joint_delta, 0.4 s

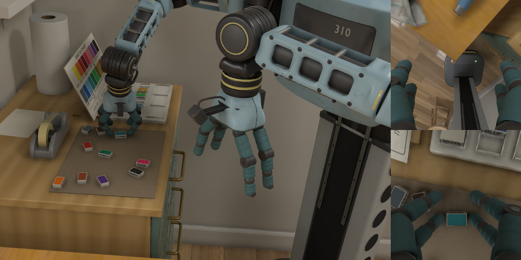R joints 93 79 -119 112 -109 82 64, 361 -428 825, -13 -28 -95, -90 45 0, 36, tips 19 -26 131, 19 26 131, -19 27 131, -19 -26 131. L joints 96 35 -84 106 -82 98 -18, 431 93 1027, 0 0 -100, 0 -100 0, 112, tips 19 66 131, 19 -66 131, -19 -66 131, -19 66 131. Torso joints 684. Base. Camera 872 551 1446, -54 -68 -49, -80 59 6

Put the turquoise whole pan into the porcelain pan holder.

R500500500500500500500487t500507500i500493500m500493500r500507500 B500500500
